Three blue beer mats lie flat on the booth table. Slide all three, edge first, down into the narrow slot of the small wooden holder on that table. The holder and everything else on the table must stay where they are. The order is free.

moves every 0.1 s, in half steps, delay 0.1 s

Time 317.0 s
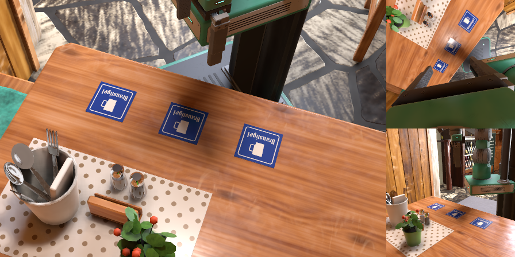C558 R513674408500600500456500590110e524596500

hold
R499508499501496499500
R497520500501490496500
R494538497503480494500
R493554499505472491500
R491568497507466490500
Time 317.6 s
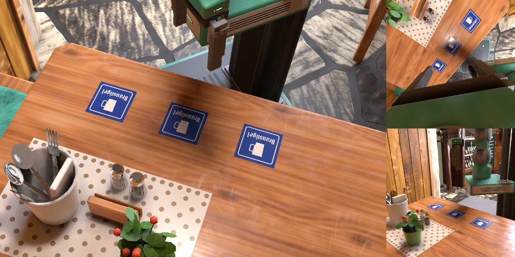C558 R512679408503600502447500585110e524597499

R490576496507464490500
R490584496510462490500
R489590495510462490500
R489596495510462490500
R490602496510462493500
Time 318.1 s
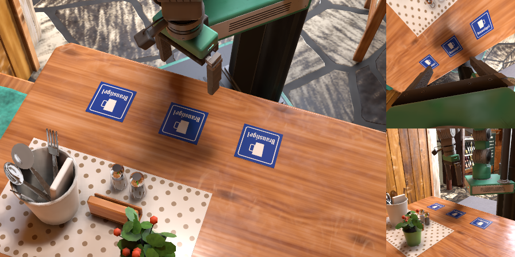C558 R510701407510599512422500563110e520601486

R490610496511464494500
R491614495510466495500
R491612497507472496500
R494606497504478498500
R494596497503486500500
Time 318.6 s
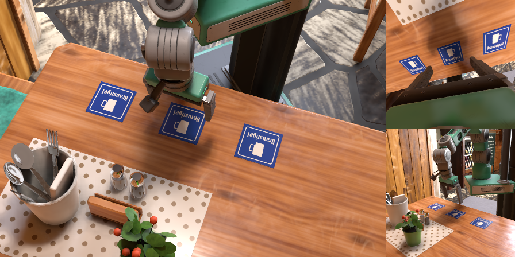C558 R507728406510596524407501538110e516611468

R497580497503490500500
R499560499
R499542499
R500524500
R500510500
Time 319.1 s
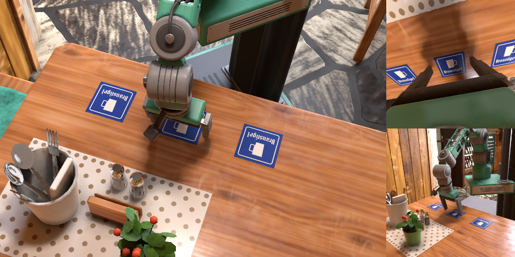C558 R507745406509596527405500532110e514621458

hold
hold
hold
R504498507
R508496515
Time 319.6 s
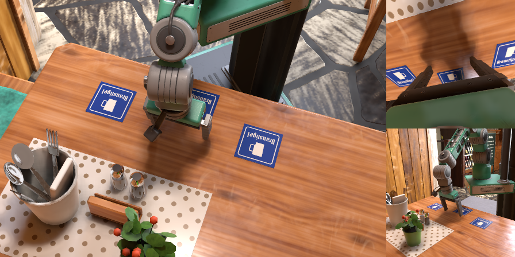C558 R507746406509596526405500532110e514621458

R516492529
R522492538
R524494542
R522498540500498500500
R516502529
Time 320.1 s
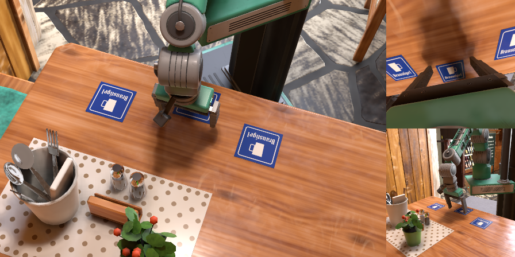C558 R512744414509596526405500532110e517616463

R510506518
R503506508
hold
R501500501
hold
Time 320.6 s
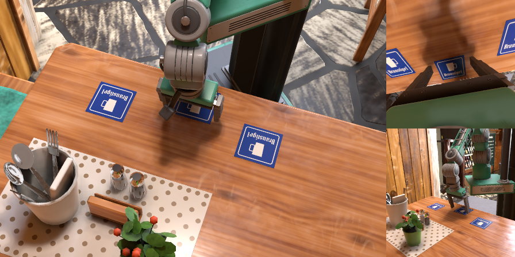C558 R513745418509596526405500531110e518615466

hold
R504500507
R507500513
R506500511
hold
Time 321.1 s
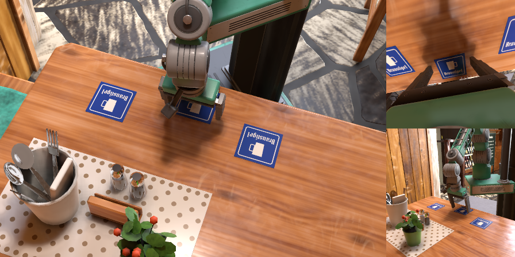C558 R515745419509596526405500531110e518614466

hold
hold
R500508500
R500516500
R501518501
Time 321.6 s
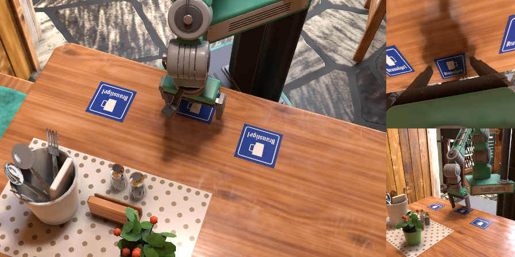C558 R515746419509596526405500531110e518614466

R500516500
R500512500
R500508500
R500504500
R500504500500500500480
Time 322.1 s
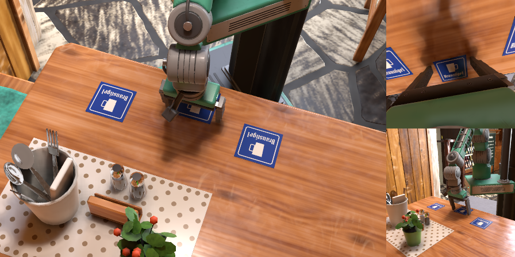C558 R515749419509596526405500531110e518616464

hold
hold
hold
hold
hold
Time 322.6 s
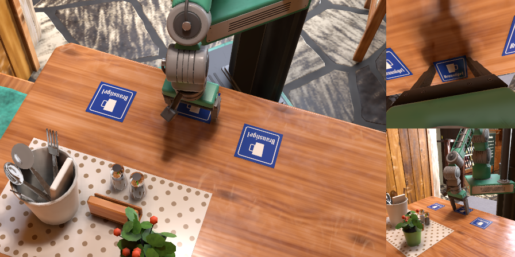C558 R514749419509596526405500532093e518616464

hold
R501504501500500500497
hold
hold
hold
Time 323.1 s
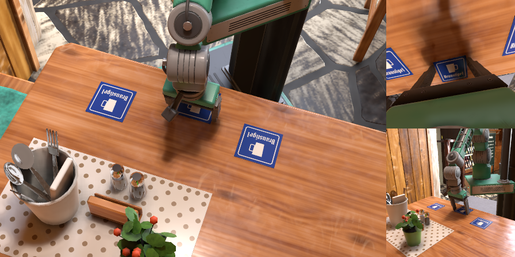C558 R515749419509596526405500532092e518616465

hold
hold
R499494501496500502500
R499484501492500503500
R496466499483500506500
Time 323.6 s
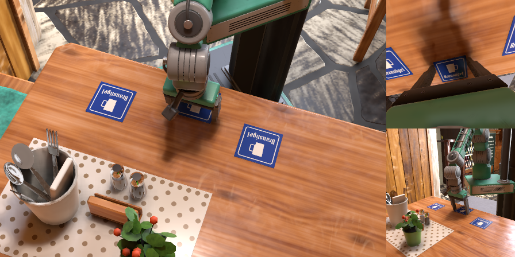C558 R514749419508597524405500532092e518615465

R491454497476500508500
R487442493469500509500
R483436489468500511500
R480434481464500512500
R477438475464500512500
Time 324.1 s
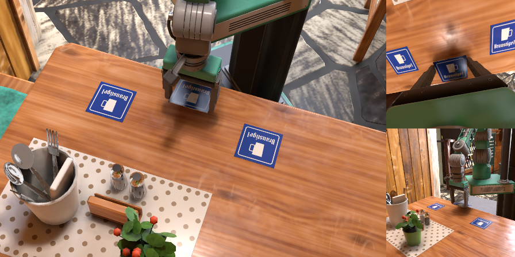C558 R512735417500600500405500532092e521605482

R472442471464500512500
R469444466464500512500
R466448460464500512500
R463450454464500512500
R462454450464502512500
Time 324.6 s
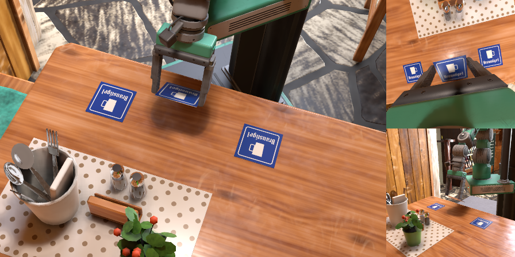C558 R504721409490594468405500531092e524600502

R459458447464502512500
R457460443464500512500
R456462439462500514500
R456466433462500514500
R456470431462502514500
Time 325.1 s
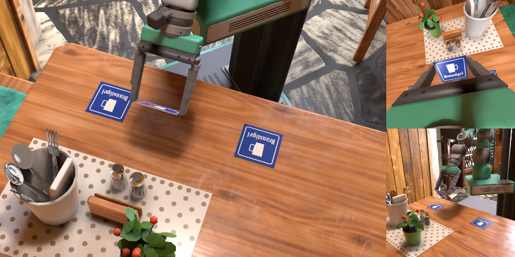C558 R493711394480578441405500532092e525600506

R455476425464500512500
R457480418461500512500
R456492409461500512500
R456502401462500514500
R458512405466500512500
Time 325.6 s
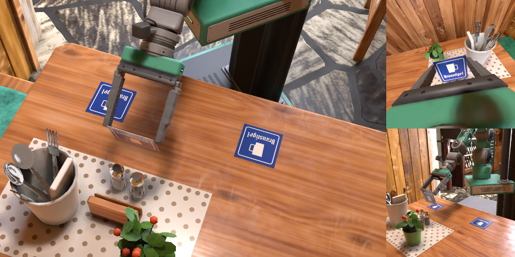C558 R482706373473552419405500532092e521604494

R464522416469500509500
R474532437476500508500
R483538457483500506500
R491534475489500503500
R495528487
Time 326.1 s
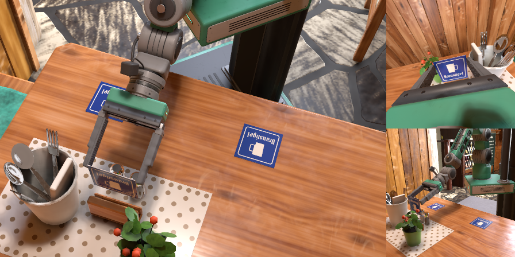C558 R475712356469533411405499532092e514615473

hold
R501506499
hold
hold
hold
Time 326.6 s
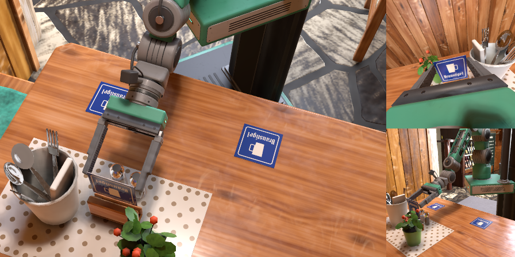C558 R474715355469532410405500532092e513619470

R500510500
R499522499
R499534499
R499540499
R500544500
